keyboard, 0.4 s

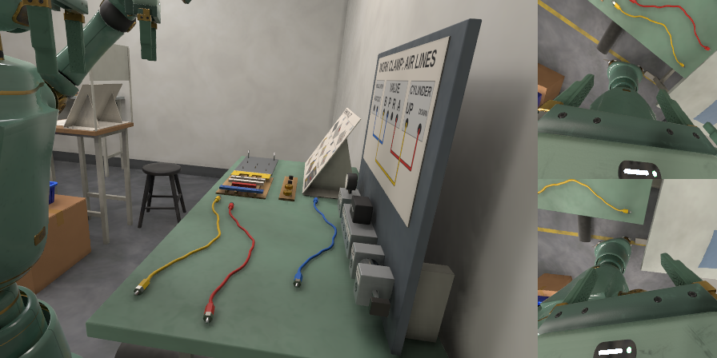R -283 5 479, 0 100 0, 23 0 -97, 110. L -274 -27 795, 0 100 0, 24 0 -97, 110. Base. Camera 368, 2 30 95, 100 -7 0

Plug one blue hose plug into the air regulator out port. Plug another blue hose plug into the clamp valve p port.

B 41 1 -5.2
